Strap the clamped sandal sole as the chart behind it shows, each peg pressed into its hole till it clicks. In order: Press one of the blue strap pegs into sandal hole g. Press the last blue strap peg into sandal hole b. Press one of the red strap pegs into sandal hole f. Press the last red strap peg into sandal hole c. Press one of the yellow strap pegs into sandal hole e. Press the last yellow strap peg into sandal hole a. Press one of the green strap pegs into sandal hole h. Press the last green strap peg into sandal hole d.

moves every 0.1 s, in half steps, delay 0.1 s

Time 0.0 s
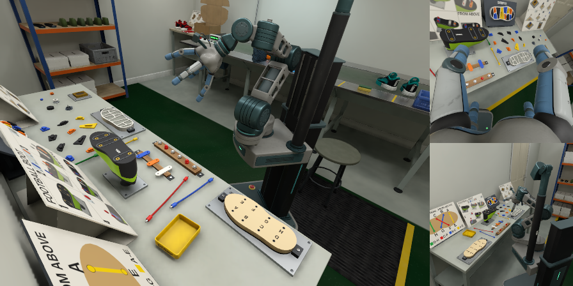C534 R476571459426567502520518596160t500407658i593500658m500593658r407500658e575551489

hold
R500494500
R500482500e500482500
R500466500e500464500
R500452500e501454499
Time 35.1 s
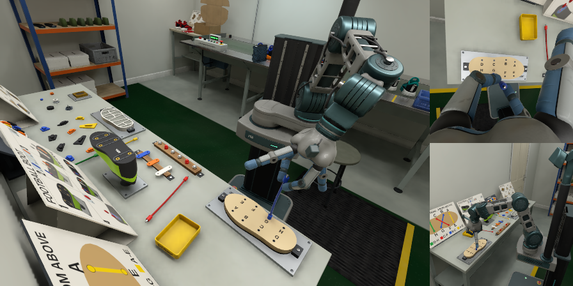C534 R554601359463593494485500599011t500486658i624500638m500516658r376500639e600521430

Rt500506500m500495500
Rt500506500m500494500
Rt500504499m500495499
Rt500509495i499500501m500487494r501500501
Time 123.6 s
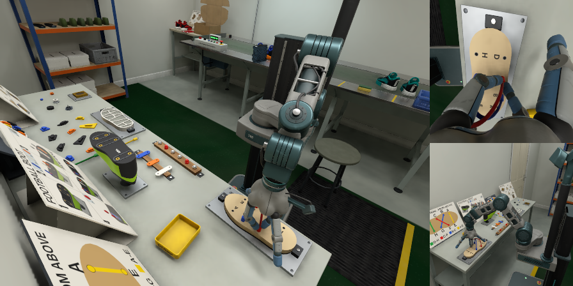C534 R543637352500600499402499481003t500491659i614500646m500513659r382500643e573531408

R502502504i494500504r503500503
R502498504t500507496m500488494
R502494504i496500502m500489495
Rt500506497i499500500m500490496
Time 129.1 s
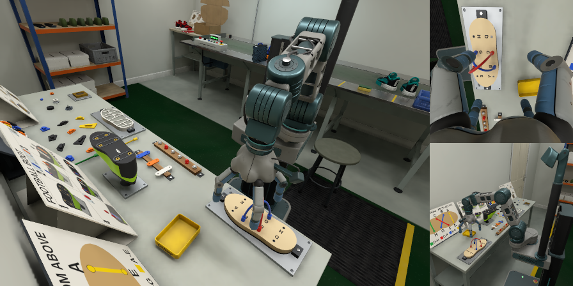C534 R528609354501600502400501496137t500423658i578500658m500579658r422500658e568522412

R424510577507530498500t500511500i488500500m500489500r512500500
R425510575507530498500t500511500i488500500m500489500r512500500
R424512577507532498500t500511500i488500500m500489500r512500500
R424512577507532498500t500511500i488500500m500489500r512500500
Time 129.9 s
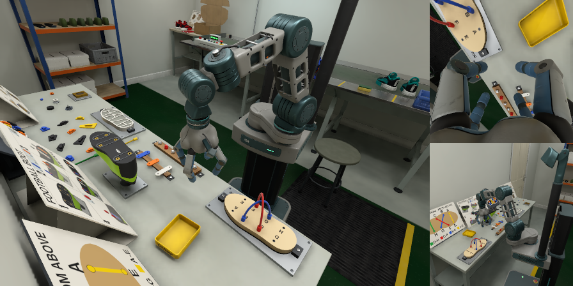C534 R495614386507599510409502541082t500451658i550500658m500553658r450500658e552522417

R424512574507530501500t500513500i487500500m500487500r512500500
R425512575507530501500t500508500i488500500m500487500r513500500
R425510575507530501500t500506500i494500500m500488500r506500500
R425510575509530502500i495500500m500494500r505500500
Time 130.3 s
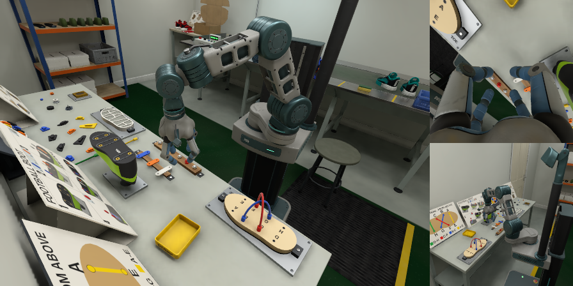C534 R478616402510599513420500560054t500465658i535500658m500538658r465500658e539524419

R424512577509530502500t500504499i496500499m500497499r504500499
R425512575509530502500t500501500i498500500m500498500r502500500
R425512575509530502500
R425512575509530502500m500499500
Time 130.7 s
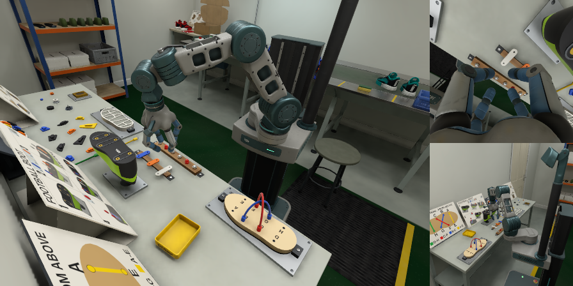C534 R462618419512598517436495577045t500468658i532500657m500533658r468500657e524528421

R425512575509530502500
R425512575510528504500
R425512575510528504500
R426512574510530504500
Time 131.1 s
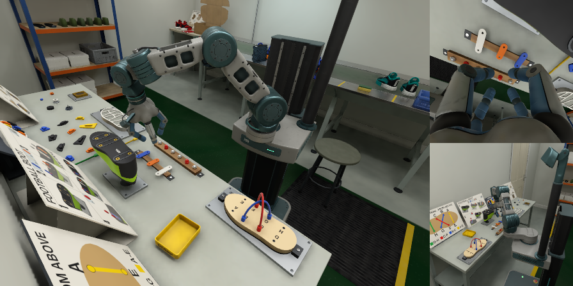C534 R445620435515597520455489588045t500468658i532500658m500532658r468500658e506533426

R425512575509530502500
R428514575509528502500
R433516572509526502500
R439520566509526502500
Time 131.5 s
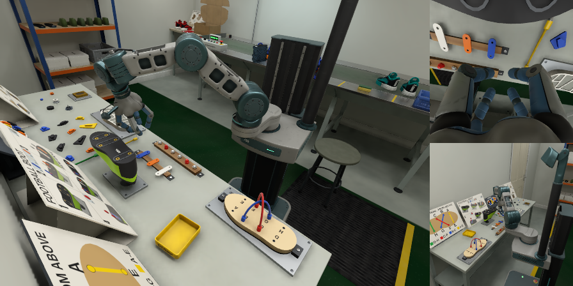C534 R431622449519596522473483595045t500468658i532500658m500532658r468500658e486540433

R447532560507520501500
R457546553504514501500
R473550538503508503500
R488542522
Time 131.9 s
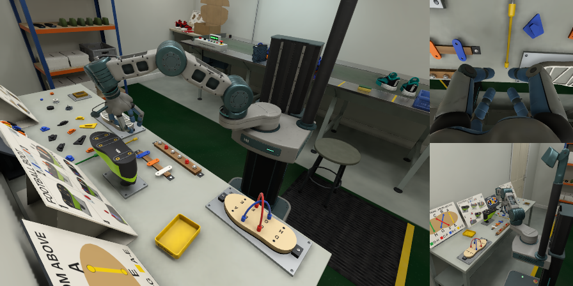C534 R417629464522594524489478597045t500468658i532500658m500532658r468500658e470549445

R499526504501500501500
hold
hold
hold
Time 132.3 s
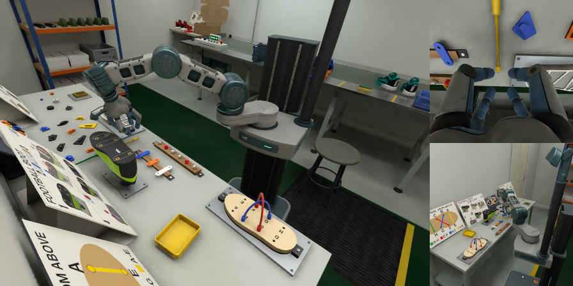C534 R414634467523594524490477597045t500468658i532500658m500532658r468500658e467553445

hold
hold
hold
R512518508499500501500t500504500i497500500m500497500r503500500e489530506
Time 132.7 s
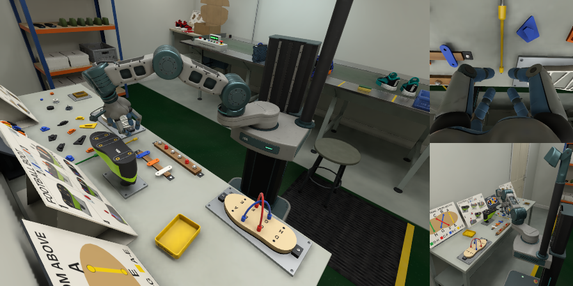C534 R415633464522594525489476597045t500468658i532500658m500532658r468500658e467553444

R512530508497502503500t500513500i487500500m500488500r513500500
R513536504t500513500m500488500
R514536502500502503500i488500500m500488500r512500500
R513536498t500505498i494500498m500494498r506500498
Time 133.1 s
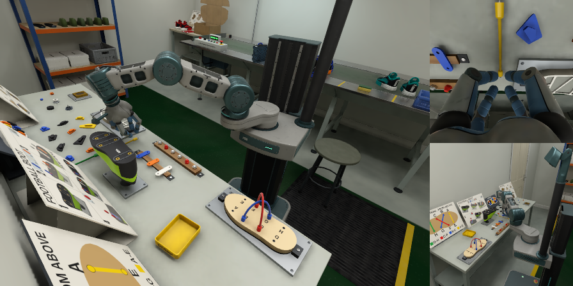C534 R415638465522595524491478597026t500478658i523500658m500524658r477500658e468558442

R511534497500500503500t500503500i496500500m500496500r504500500
R510528498t500504499i496500498m500496498r504500498
R510522498t500504499i495500498m500495498r505500498
R508518497t500501498i498500498m500498498r502500498
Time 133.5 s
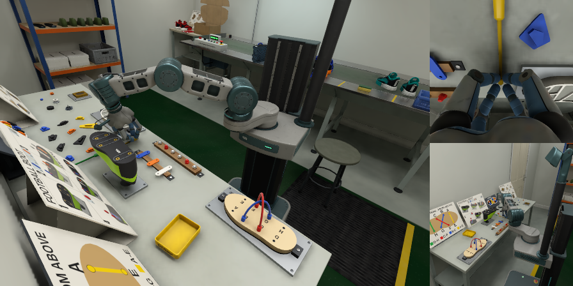C534 R415645465521595524491478597012t500484657i516500657m500516657r484500657e470563440

R508518500t500496500i504500500m500504500r496500500
R507512501t500492501i508500502m500508502r492500502
Rt500491502i509500502
Rt500491503i509500503
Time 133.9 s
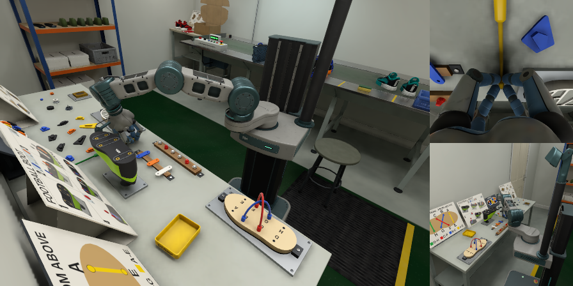C534 R416647465521595524492477597016t500484655i516500655m500519656r481500657e470565439

Rt500499503i501500503m500496501r504500501
Rt500500502i500500502m500496500
Rt500501502i499500502m500495500r505500500
Rt500503501i497500501m500495500r506500500
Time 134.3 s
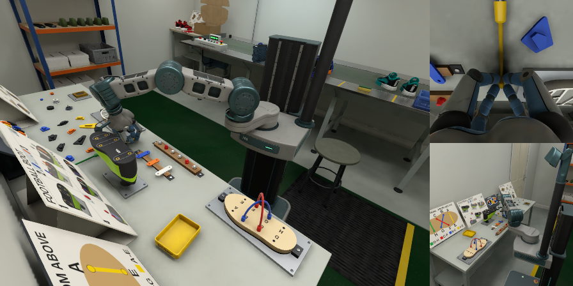C534 R415647465520595524491477597015t500484656i516500656m500518658r483500658e470565440

Rt500503501i497500501m500495500r506500500
Rt500504501i496500501m500495500r506500500
Rt500502500i495500500m500499500r501500499
Rt500499500i494500500
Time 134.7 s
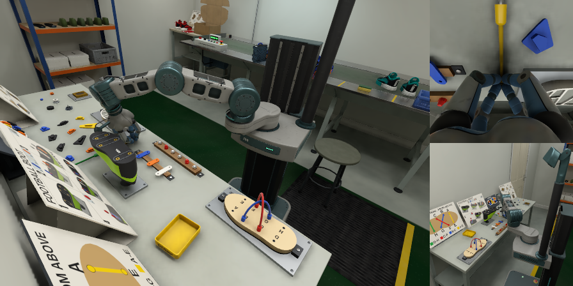C534 R415647464520595524492477597009t500486658i514500658m500514658r487500659e469565440

Rt500502499i497500499m500498499r503500499
Rt500505498i494500497m500493497r508500497
Rt500507497i491500495m500490496r511500496
hold
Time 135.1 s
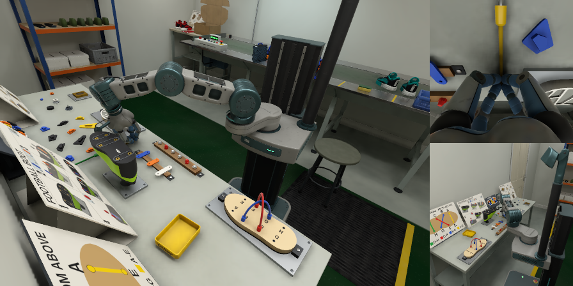C534 R416647464520595524491477597008t500486658i513500658m500514658r487500658e469565442

hold
R509510508
R510500510
R513488509
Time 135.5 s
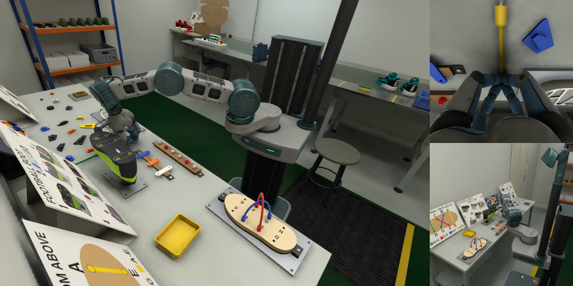C534 R416646465521595524491477597008t500486658i513500658m500514658r487500658e468565442

R526472510497498503500m500491495r510500495
R540460513497496503500t500507497
R560452509497496503500e546472480
R572452499497494503500
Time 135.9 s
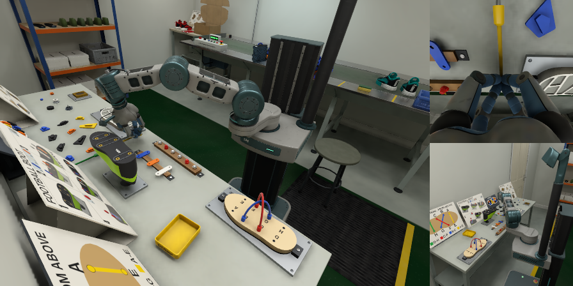C534 R421640468519595523490479597005t500487658i513500658m500511657r490500658e474560442

R581462474497492503500
R586474451497492503500
R585486434499494501500
R583492427499494501500
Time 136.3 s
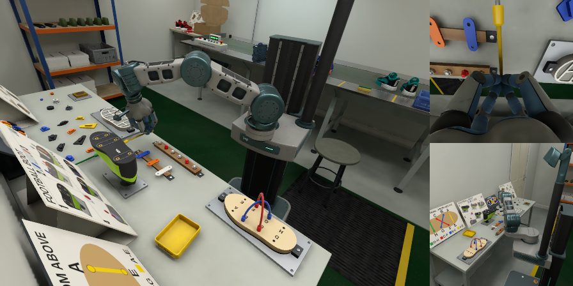C534 R435633463515597521486481597005t500487658i513500658m500511657r490500658e492554435

R582496429
R581498433499496499500
R578498439
R576500445
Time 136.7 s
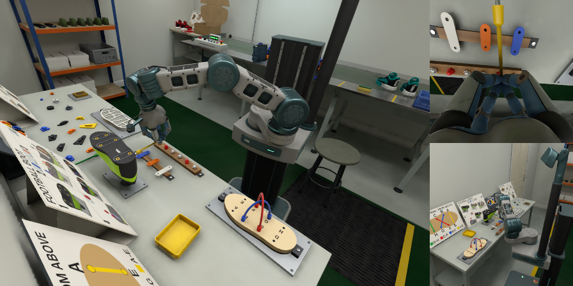C534 R453631444513597521482481597005t500487658i513500658m500511657r490500657e511552428

R576502442e561512469
R578504430500500500500
R578504428
R574504429500500500500
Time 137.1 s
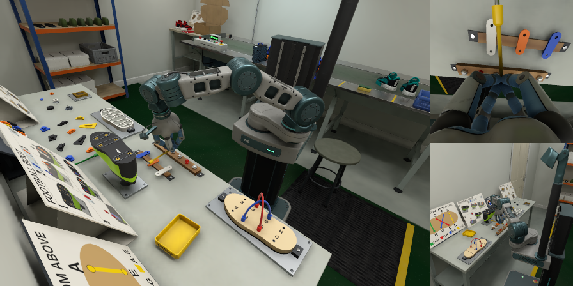C534 R469631431513597521482482597005t500487658i513500658m500511657r490500657e527553425

R569504428497500500500
R565506424
R562506424497500500500
R558508423499500501500
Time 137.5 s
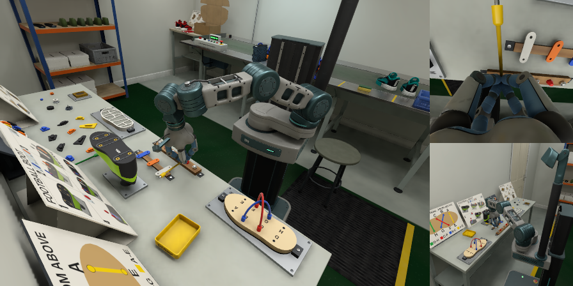C534 R482632414513597520482483597005t500487658i513500658m500511657r490500657e539555421

R555508423497500503500
R552508420496500502500
R551508419496500502500
R549510420496498502500
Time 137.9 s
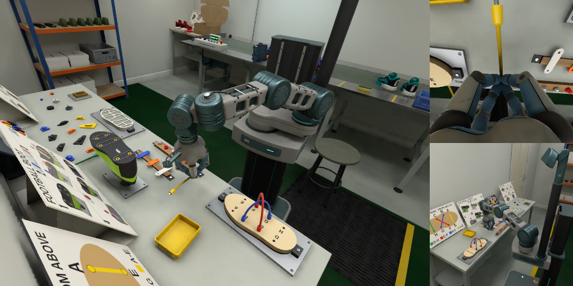C534 R492633397512598518482484597005t500487658i513500658m500511657r490500657e547560416

R549508420496498502500
R549508420496500502500
R549508420
R549508423496500502500
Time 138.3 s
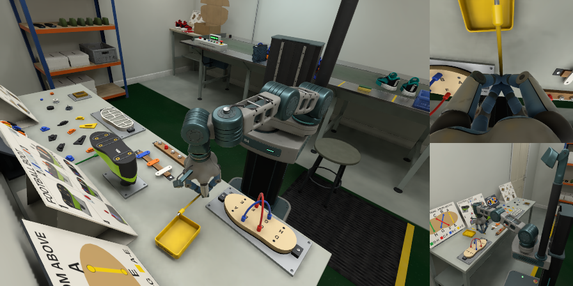C534 R502635378510598516482486597005t500487658i513500658m500511657r490500657e553564408

R544510432499500501500
R540514442501500499500
R530516459505500494500
R522518477510500493500
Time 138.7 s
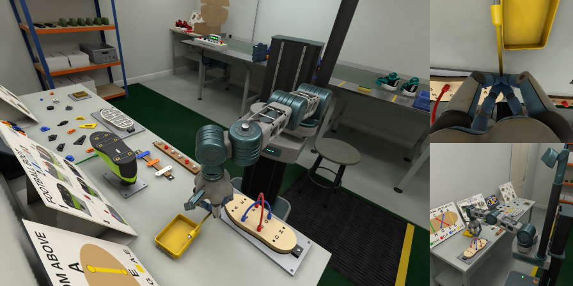C534 R511637363511598517482485597005t500487658i513500658m500511657r490500657e557567399

R517518488510500493500
R512520492510500493500
R513520495511500491500
R511518497511500491500
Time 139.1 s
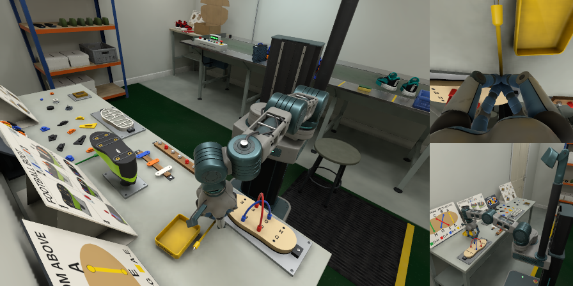C534 R514641360517595525481478596005t500487658i513500658m500511657r490500657e555566392

R507520498507500495500
R506520503503502497500
R504514504
R504510504500500500500
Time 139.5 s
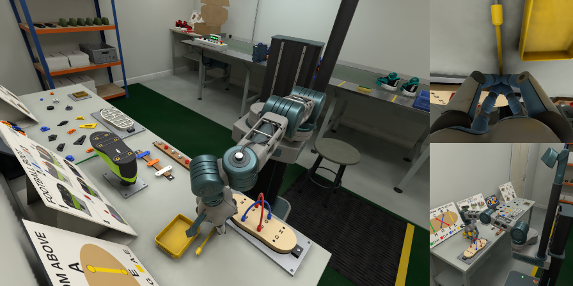C534 R515644360520593530481474595005t500487658i513500658m500511657r490500657e552567388

hold
R504508504
hold
hold
hold
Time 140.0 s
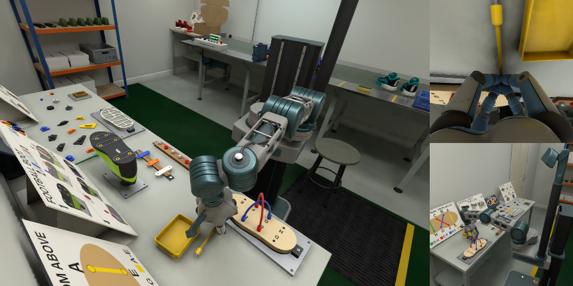C534 R515644360520593530480474594005t500487658i513500658m500511657r490500657e551567388

hold
hold
hold
hold
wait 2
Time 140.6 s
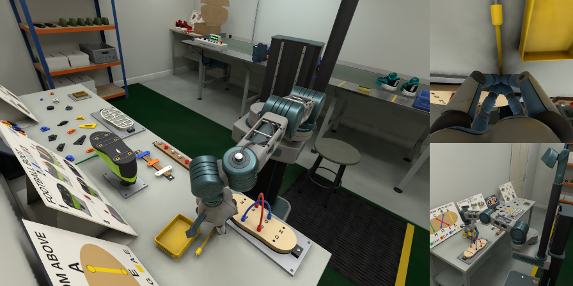C534 R515644360520593530480474594006t500486658i513500658m500511657r490500657e551567388

hold
hold
hold
hold
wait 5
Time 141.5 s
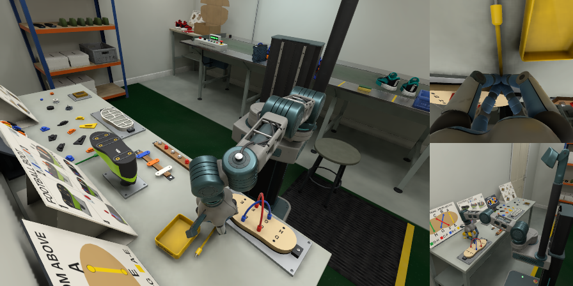C534 R515644360520593530480474594006t500486658i513500658m500511657r490500657e551567388

hold
hold
hold
hold
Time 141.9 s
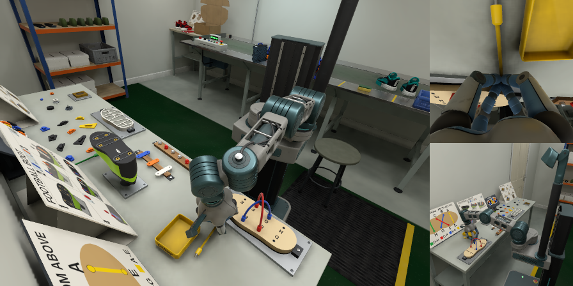C534 R515644360520593530480474594006t500486658i512500658m500511657r490500657e551567388

hold
hold
hold
hold
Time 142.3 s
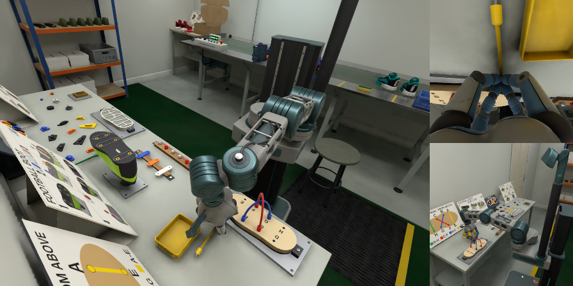C534 R515644360520593530480474594006t500486658i512500658m500511657r490500657e551567388

hold
hold
hold
hold
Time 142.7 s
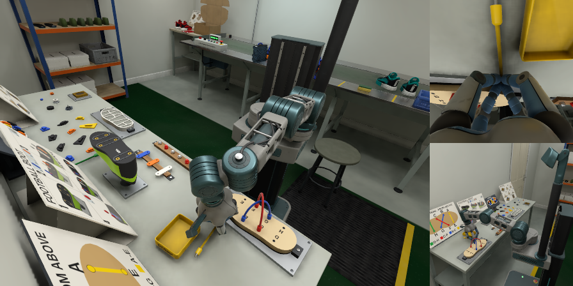C534 R515644360520593530480474594006t500486658i512500658m500511657r490500657e551567388

hold
hold
hold
hold
hold
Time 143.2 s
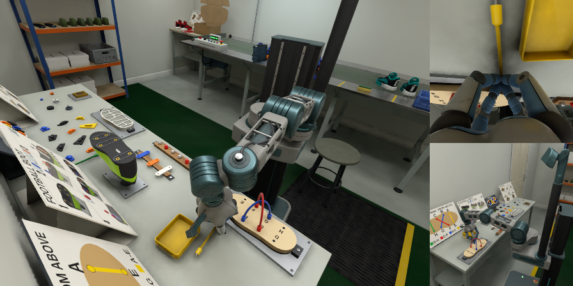C534 R515644360520593530480474594006t500486658i512500658m500511657r490500657e551567388

hold
hold
hold
hold
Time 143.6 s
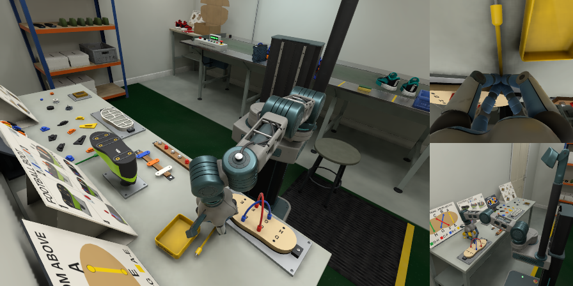C534 R515644360520593530480474594006t500486658i512500658m500511657r490500657e551567388

hold
hold
hold
hold
